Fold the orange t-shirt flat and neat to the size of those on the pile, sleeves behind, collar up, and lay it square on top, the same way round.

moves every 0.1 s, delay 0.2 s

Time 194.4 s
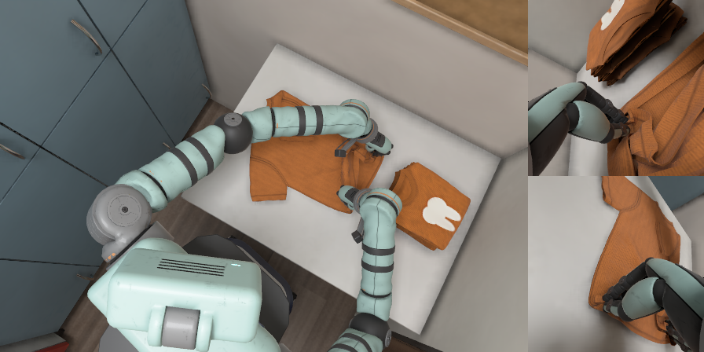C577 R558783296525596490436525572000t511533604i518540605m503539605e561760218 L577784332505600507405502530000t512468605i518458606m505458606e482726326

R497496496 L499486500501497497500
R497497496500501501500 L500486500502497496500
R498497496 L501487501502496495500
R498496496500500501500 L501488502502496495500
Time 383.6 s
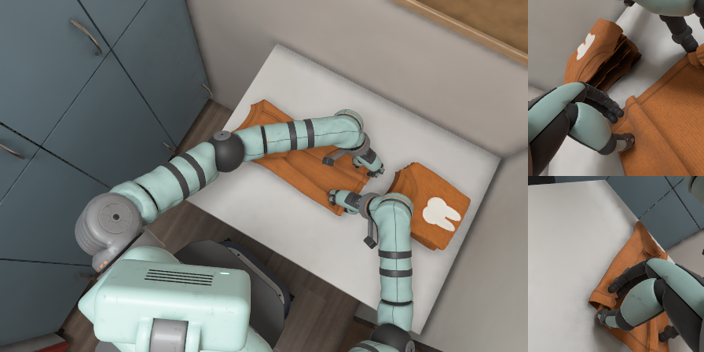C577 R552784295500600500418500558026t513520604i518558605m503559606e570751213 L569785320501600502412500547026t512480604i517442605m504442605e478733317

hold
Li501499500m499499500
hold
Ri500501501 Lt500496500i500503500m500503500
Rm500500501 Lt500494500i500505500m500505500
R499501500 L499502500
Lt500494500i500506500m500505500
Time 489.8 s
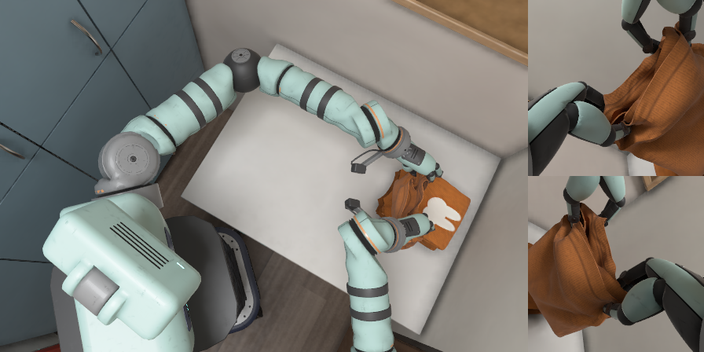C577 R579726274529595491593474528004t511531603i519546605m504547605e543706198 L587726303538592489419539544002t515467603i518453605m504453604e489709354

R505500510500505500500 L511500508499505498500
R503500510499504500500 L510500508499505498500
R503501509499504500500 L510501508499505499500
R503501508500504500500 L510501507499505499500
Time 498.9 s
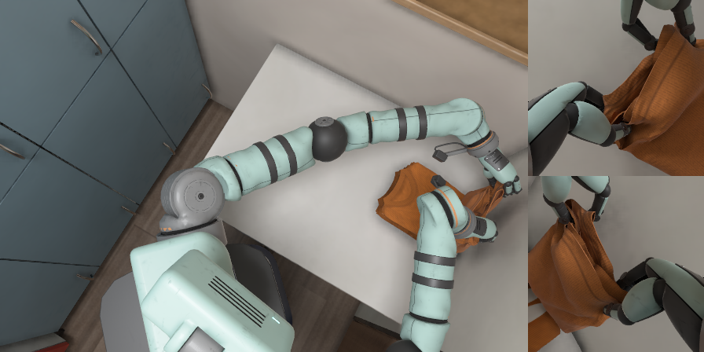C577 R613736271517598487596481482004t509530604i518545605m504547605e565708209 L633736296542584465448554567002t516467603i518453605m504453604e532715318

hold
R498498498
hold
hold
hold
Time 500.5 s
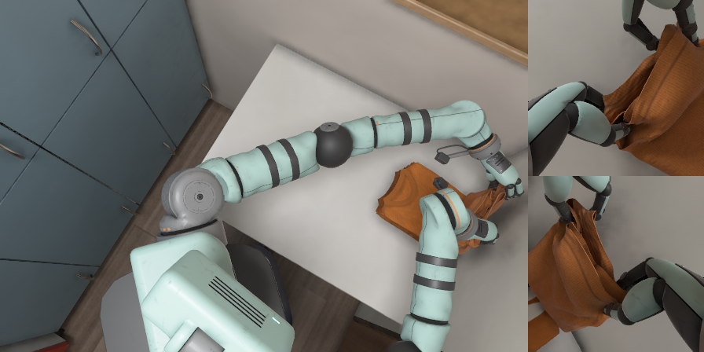C577 R615738270515598487597482481004t509530604i518545605m504547605e565708208 L635738295542583464449555566002t516467603i518453605m504453604e535713314

R499502499 L497502498
R498502499 L497502498
R498502498 L496502498500500501500
R498502498 L496502498501500501500
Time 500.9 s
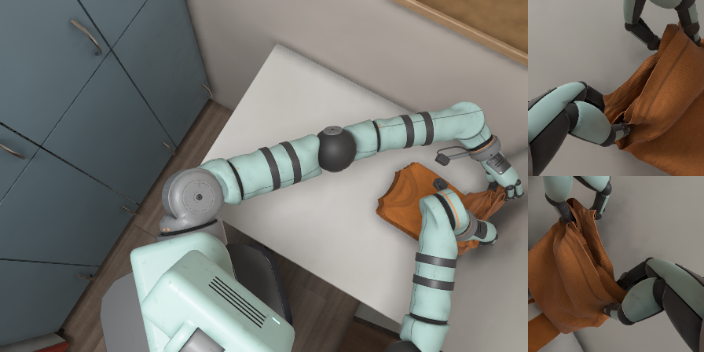C577 R615740270515598486596482480004t509530604i518545605m504547605e564709209 L635740294542583463449555566002t516467603i518453605m504453604e536712311

R498502499 L496502498
R498502499 L495501499
R498501499 L495500499
hold
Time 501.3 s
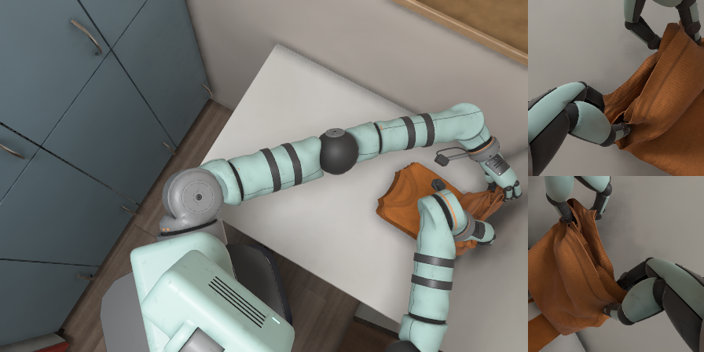C577 R614741270515598486596482480004t509530604i518545605m504547605e564710209 L635742294541584464448554566002t516467603i518453605m504453604e536712311

L496498498
hold
R498498498
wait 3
R497499499500500499500 L495498499501500501500
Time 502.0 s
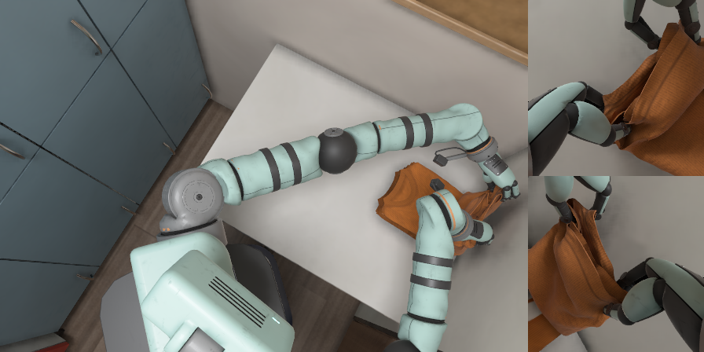C577 R614742271515598486596482480004t509530604i518545605m504547605e564710209 L635742295541584464448554566002t516467603i518453605m504453604e536712311

R495499500 L492498500
R493499502500499499500 L491498501501499501500
R492499503499499499500 L490498502501499501500
R491500502499499499500 L490499503501499502500
R491500503499498499500 L490500503502499502500
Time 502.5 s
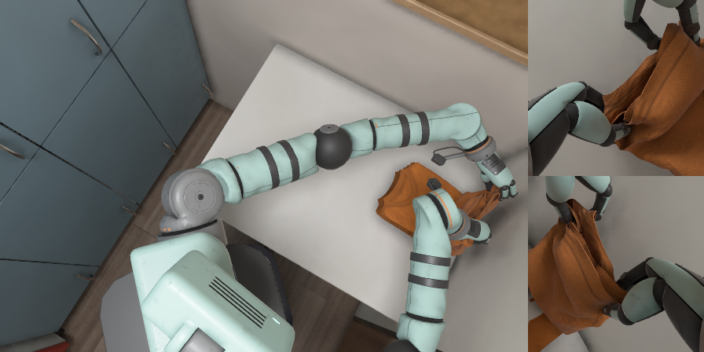C577 R612742272517598486596481481004t509530604i518545605m504547605e563711210 L633742296540585466447552567002t516467603i518453605m504453604e533717317

R490501503499498499500 L490500502502500502500
R490501503499499499500 L489500503502499502500
R490501503499499498500 L489501504502499502500
R489502504499498498500 L489502505502499502500
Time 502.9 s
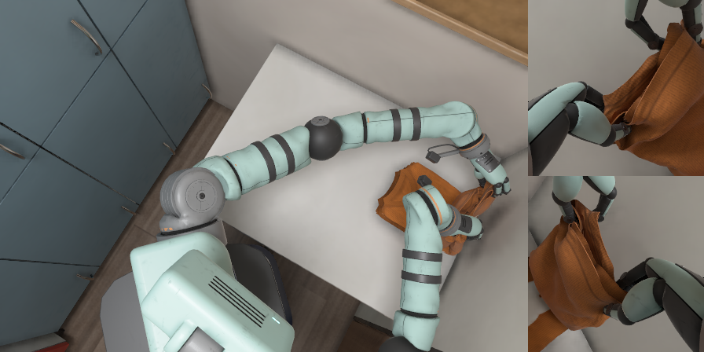C577 R609743274519597485596479484004t509530604i518545605m504547605e562713211 L629743298538587468444548568002t516467603i518453605m504454604e529720322

R489503504498498498500 L488502505
R489504504498498497500e497500505 L488503504501499501500
R490506504498498497500 L488504505
R490506503498499497500 L488505504501500500500
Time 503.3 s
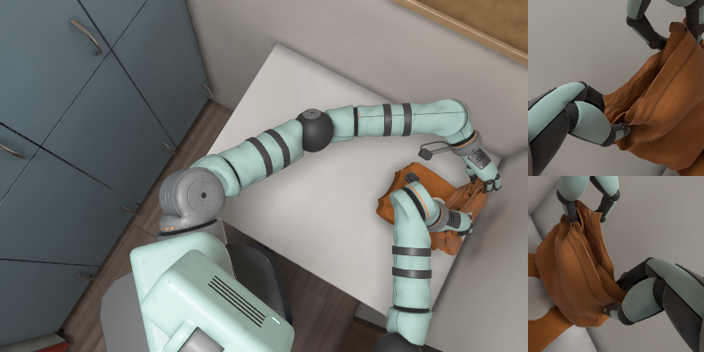C577 R605745276522596483596475487004t510530604i518545605m504547605e561714212 L625745301536589471442546568002t516467603i518453605m504454604e524722327

R490507503498499497500 L488506505
R490507503498498497500 L488508505
R491507503498498497500 L488508505500499500500
R491507503498499497500 L489507504e490504508
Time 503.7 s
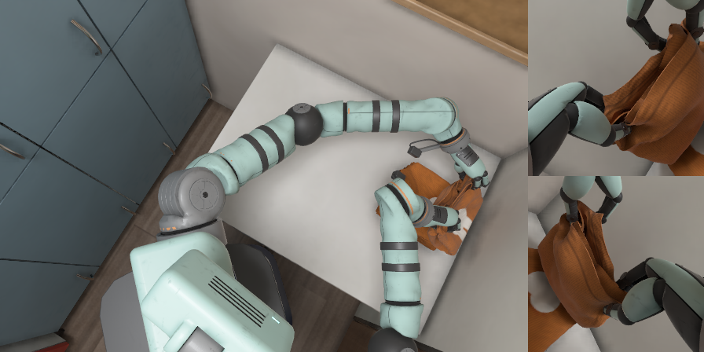C577 R601749279527594480595470490004t510530604i518545605m504547605e559716214 L620748304536589473442545568002t516467603i518453605m504454604e519726331

R491507503498499497500 L490507504501500499500e492504506
R492507502498499497500 L491507504500500499500
R492506502498500497500 L491507503500499499500
R492506502499500497500e495498507 L491506503500499499500
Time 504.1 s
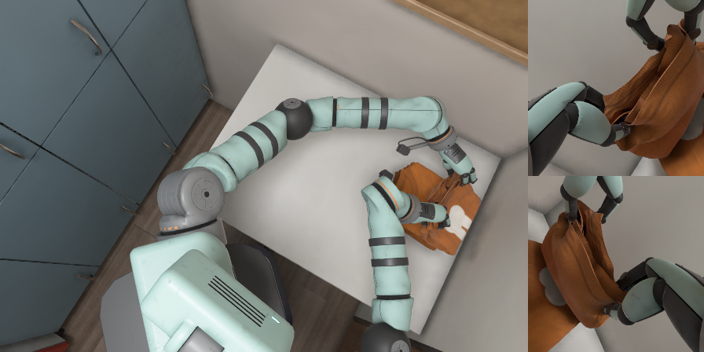C577 R598752281532592478594466493004t510530604i518546605m504547605e557718217 L616752306537589473441545567002t516467603i518453605m504454604e515729335

R493506502499500497500e496495506 L492505502
R494505502499500498500e496496506 L493506502500500499500
R495504501499500498500e496497506 L494505502
R495504500499500498500e496497505 L495505501499500499500
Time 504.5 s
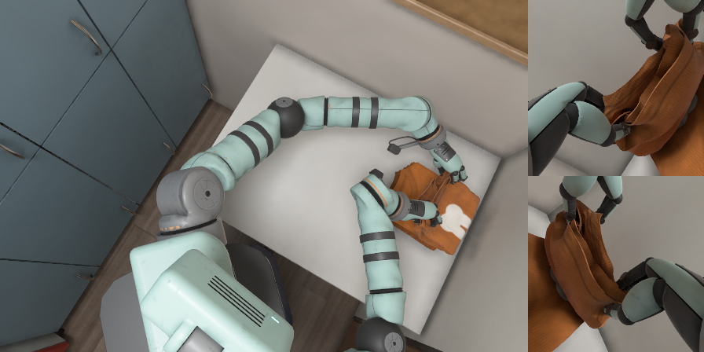C577 R595756282536590475592461495004t510530604i518546605m504547605e555718219 L613756308539588474441546567002t516467603i518453605m504454604e511732337

R496503500e497497505 L496503501
R496502500500499499500e498497504 L496502500
L497501500
R498499498500500500500
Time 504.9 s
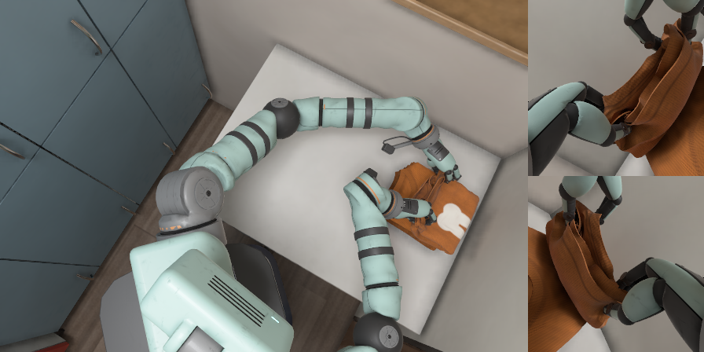C577 R594758283539589474591459495004t510530604i518546605m504547605e554717221 L611758309540588473442547566002t516467603i518453605m504454604e509734337

R499499498 L499498498
hold
hold
hold
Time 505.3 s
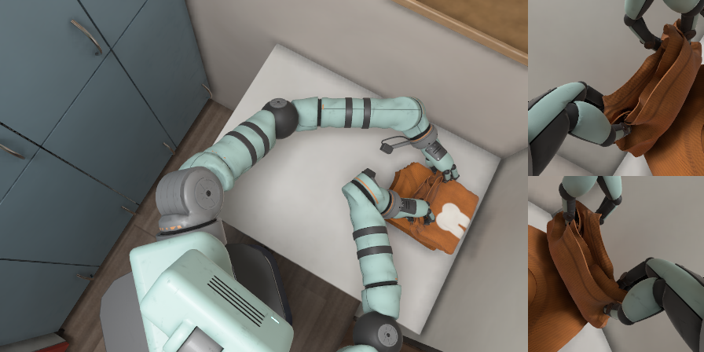C577 R594759283539588474591459496004t510530604i518546605m504547605e554716221 L611759309540588473442547566002t516467603i518453605m504454604e509734337

hold
L500498499
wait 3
R498499499 L498499499501500500500
R497500499501500501500e500495503 L497500500501500501500
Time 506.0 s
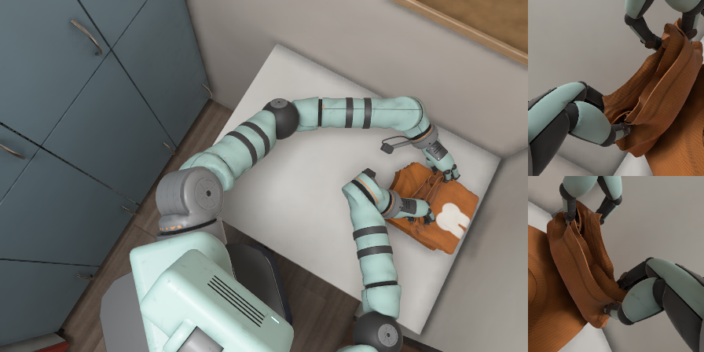C577 R594759283539588474591459496004t510530604i518546605m504547605e554716221 L611759309540588473442547566002t516467603i518453605m504454604e509734337

R496501500501500502500e500493503 L496501501502500502500
R496501500502500502500e500494502 L496501501502500503500
R495502501502500503500e499496502 L496501501502499503500
R495502501502500503500e499496502 L495502501502499503500
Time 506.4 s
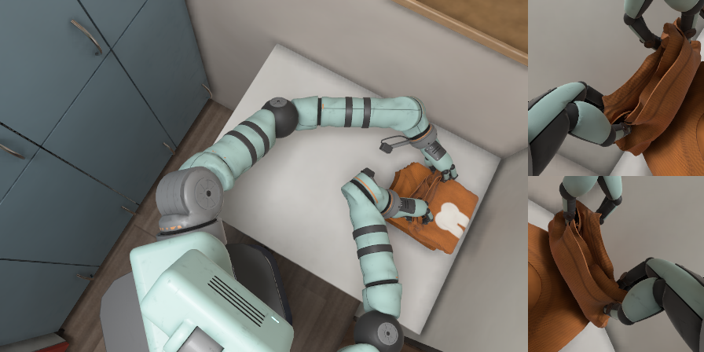C577 R592760284537590476592461495004t510530604i518546605m504547605e554714222 L610760310537589475440544567002t516467603i518453605m504454604e509733338

R495502501502500503500e499496502 L494503501502500504500
R495502501503499503500e500496502 L495503502503500504500
R495503501503499504500e500496501 L495503502503500504500
R495503500503500505500e500496501 L495503501503500504500
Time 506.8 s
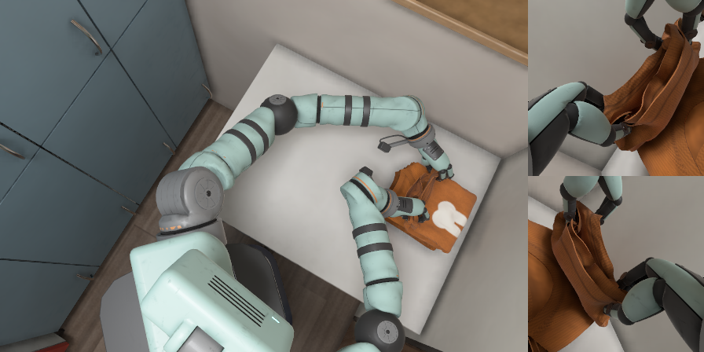C577 R591762285533592479594465494004t510530604i518546605m504547605e554713222 L608762312533592478438538568002t516467603i518453605m504454604e508732339

R496503500503500505500e501496501 L495503501503500505500
R496502501503500504500e500496501 L496502501503500505500
R496502501503500504500 L497502501503500504500
R496501500502500504500 L497501501503500503500
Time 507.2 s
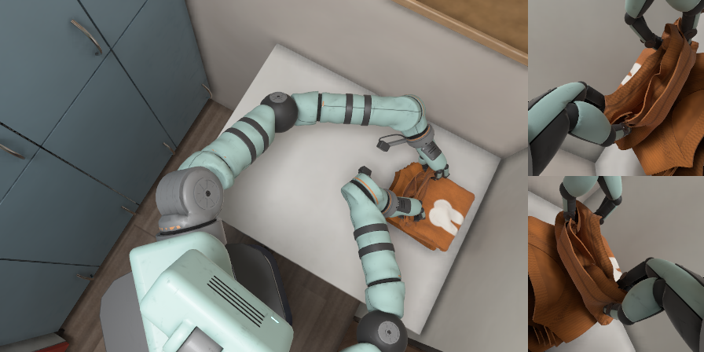C577 R589764286527595483596472493004t510530604i518546605m504547605e554711222 L606764313526595482435531570002t516468603i518453605m504454604e508730340

R497501499502500503500 L496501500502500503500
R498500499502500502500 L497500499502500503500
hold
L499498499
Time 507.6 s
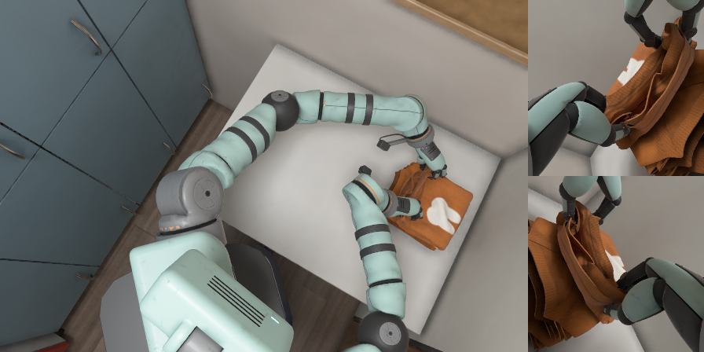C577 R588765287522597486597477493004t510530604i518546605m504547605e555711221 L605766314522597486434525571002t515468603i518453605m504454604e509729340

hold
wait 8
R497499499501500501500t505516494i499490496m500495498 L498498500501500501500t499486495i499511496m500503499
R496498499501500502500t504505498i500500499m500503500 L497498501501500502500t498498498i500501499m499495500
R496498498501500502500t503489501i500515501m500514501 L497498501501500502500t497513501i500487501m499486501
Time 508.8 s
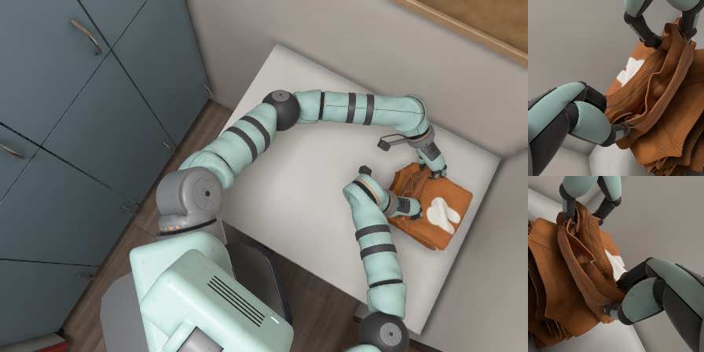C577 R587766287521597487597478493004t510530604i518546605m504547605e555711221 L605766314521597486434524571002t515468604i517453605m504454604e509728340

R496498498502500502500t503481501i500519500m500518500 L497498501502500502500t498521501i501481500m500483501
R496498499502500503500t502479501i500521500m500518500 L497497501502500502500t498522501i500480500m500484501
R496498499502500503500t500488500i500512499m500510500 L497497501502500503500t499513500i500489499m500490500
R496498498502500502500i500504500 L497498501502500503500t500505500i500496500
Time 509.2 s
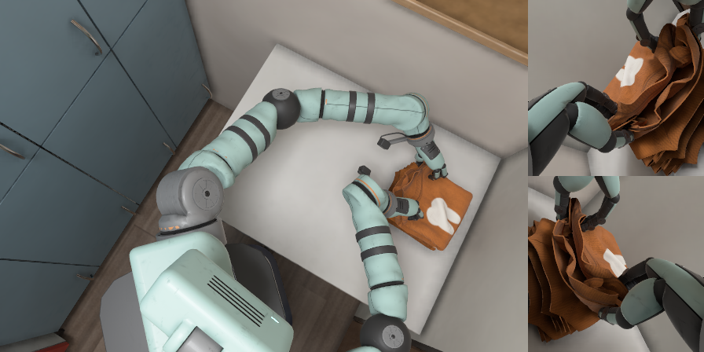C577 R586765287518598489598481492036t513515605i518563606m503564605e556711220 L604765315518598488433521571035t513484605i518436605m504437605e509727340

R496498498502501502500 L497498500502500502500
R496498499501500503500 L497498500502500502500
R496498499501500503500 L497498501501500502500
R496498499502500502500 L496497502501500503500
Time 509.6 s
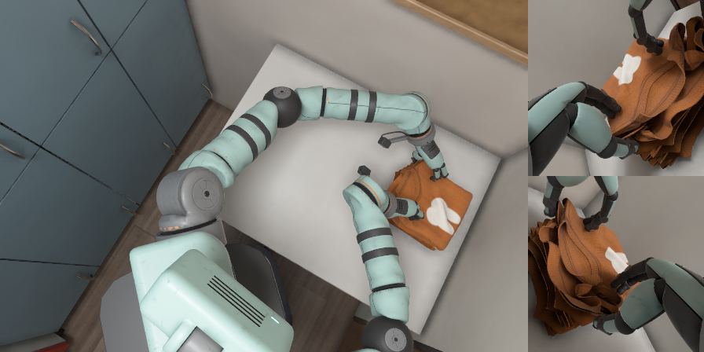C577 R584765288514599491599485492045t513511604i518568605m503568605e557711219 L603765316514599491432516572045t513490605i518432605m503432605e510725341

R496498499502500502500 L496497501502500503500
R496498498502500503500 L497498501502500502500
R496498498 L497498501502500502500
R498498498501500501500
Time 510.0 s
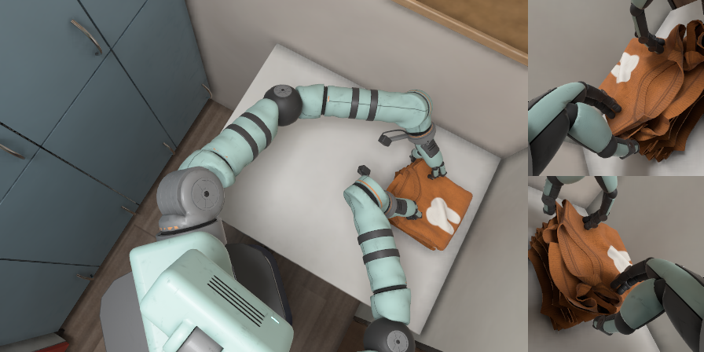C577 R583765288510599494599489491045t513511604i518567606m503568605e558711218 L601765317510599493432512572045t513490605i518432605m503432605e510724341

hold
R499498499
hold
hold
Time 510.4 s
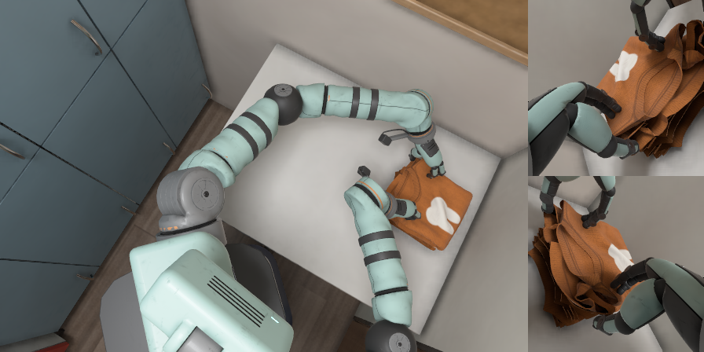C577 R583765288509599495599490491045t513511604i518567606m503568605e558711218 L601765317509599494432510572045t513490605i518432605m503432605e510723341

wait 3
R499498498500500501500 L498498499501500501500
R498498499501501502500 L498498499501499502500
R497497500502501503500 L497497499501499502500
R497497500502501503500 L496497500502499503500
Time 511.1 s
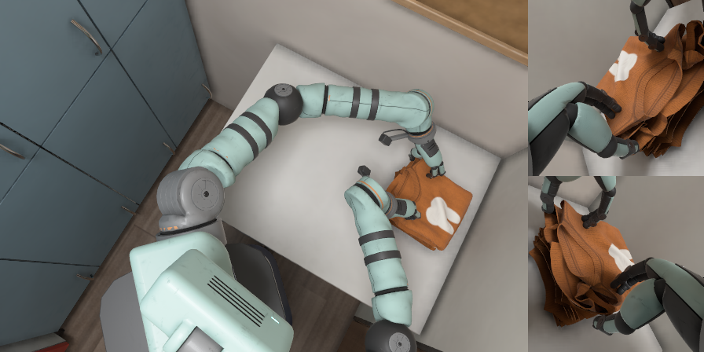C577 R582765288507600495599492490045t513511604i518567606m503568605e558711218 L601765318507600495431509572045t513490605i518432605m503432605e511723341

R497498499502501503500 L496498501502499504500
R496498500503501504500 L496498501503499504500
R496497501503501504500 L496497500503499503500
R495497501503501504500 L495497500503499504500
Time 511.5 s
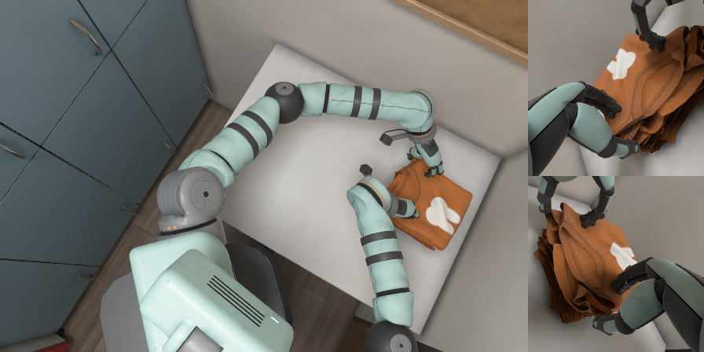C577 R581765289502600499599498489045t513511604i518567606m503568605e558711217 L599765318502600498430503571045t513490605i518432605m503432605e511721342

R495498501503501504500 L495497501503499504500
R495498501503501504500 L495497502502499504500
R495498501503500504500 L494497502502500504500
R494498501502500504500 L494498502503500504500
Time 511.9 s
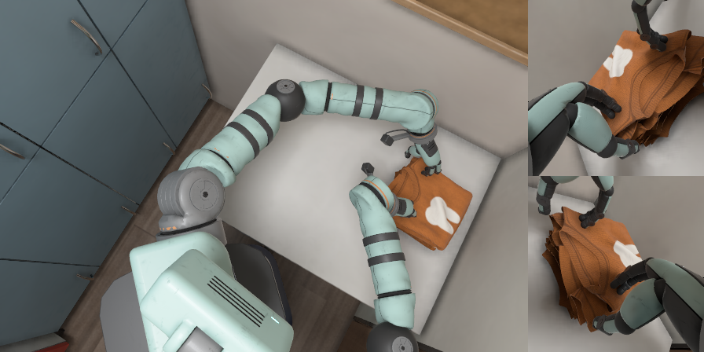C577 R579764290496600503599504487045t513511604i518567606m503568605e559711217 L597765320496600502429496570045t513490605i518432605m503432605e511719342

R493498502502500504500 L494498502503500504500
R493498503503500503500 L493498502502500504500
R493498503502500503500 L493498502502500503500
R493498502502500502500 L493498503502500503500
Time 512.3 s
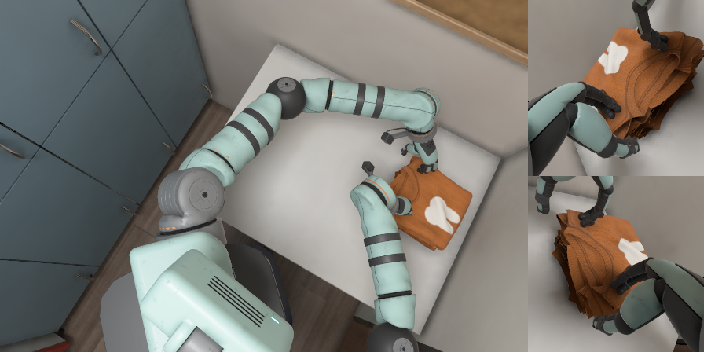C577 R576764292490599507599511487045t513511604i518567606m503568605e559711216 L595764321490599506429489570045t513490605i518432605m503432605e512717343

R492499503502500502500 L492498504502500502500
R492499503 L491498503501500501500
R492499503 L491499503501500501500
R492499503501500501500 L492499504501500501500
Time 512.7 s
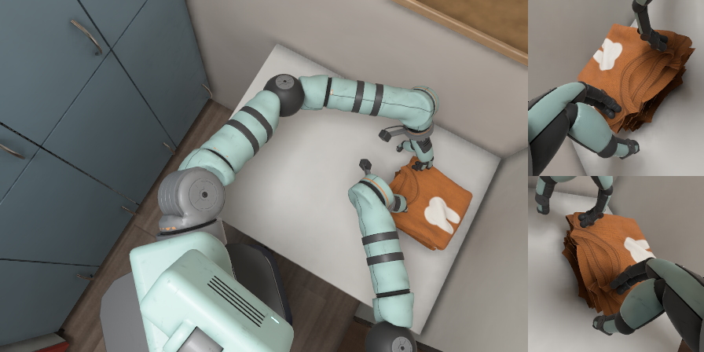C577 R573765294487599509598514488045t513511604i518567606m503568605e558712217 L592764323487599508430485569045t513490605i518432605m503432605e510716344

R492498503 L492499503
R492498502 L492498502500500501500
R492498502e497495506 L493497503
R493497502e497492506 L493497503500500500500
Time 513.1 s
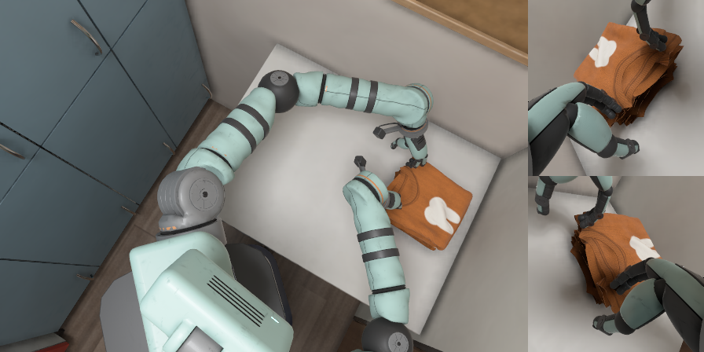C577 R570765296486599509598515488045t513511604i518567606m503568605e557712219 L588765325486599509430484569045t513490605i518432605m503432605e507716346

R494496502499500499500e496492506 L493496502500500499500
R494495502e496492507 L493496502
R494495501e497493506 L494496502499500499500
R494496501500500499500e497493505 L495495502
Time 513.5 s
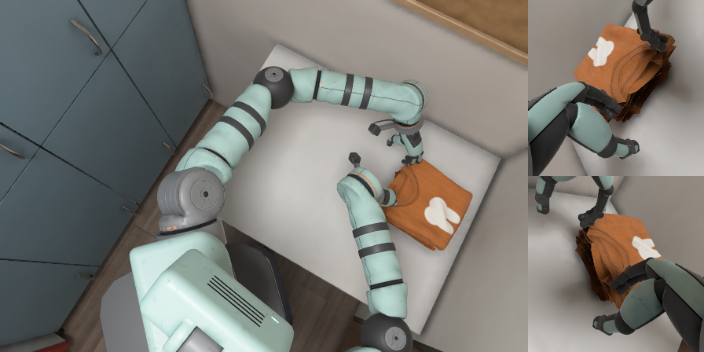C577 R568764297487599508598514488045t513511604i518567606m503568605e555708222 L586764327487599509430484569045t513490605i518432605m503432605e504716348

R495496501e496493505 L495495502
R495495500e497493505 L496496501
R496496500e497493504 L496496500500500499500
R497497500500500500500e497494504 L496497500
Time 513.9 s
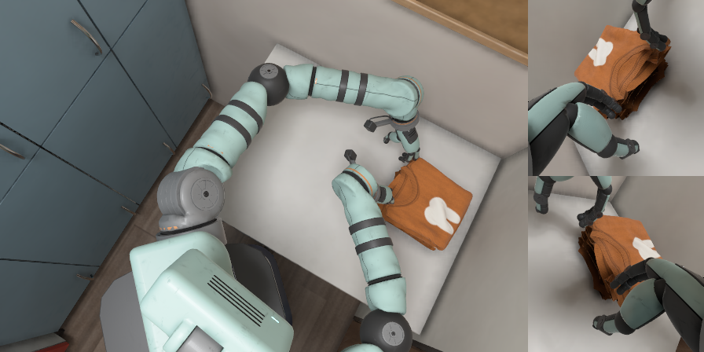C577 R566763298488599508598513488045t513511604i518567606m503568605e555704223 L584762328488599508429486569045t513490605i518432605m503432605e502715349

hold
L499498499
hold
hold
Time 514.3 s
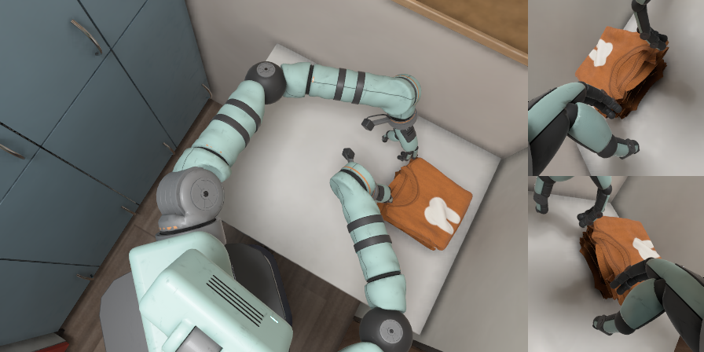C577 R565762299488599508598513488045t513511604i518567606m503568605e554702224 L583762329488599508429486569045t513490605i518432605m503432605e501715350

hold
R496494498499500499500 L497494500
R493490498e498489503 L495490501500499500500
R491487497e499483503 L494487501500499499500
R491485496499499500500e499485502 L494486501500499499500
R490484496 L493484501
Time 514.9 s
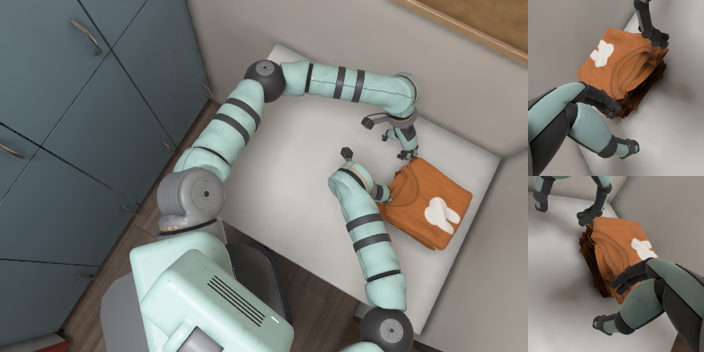C577 R563760298489599507599512488045t513511604i518567606m503568605e554698225 L582760329488599508429486569045t513490605i518432605m503432605e499713352

R489483496499500500500 L492483501500499499500
R488482496499500500500 L492482502
R488481496498499500500 L491481503500499499500
R488481496 L491481503500498499500
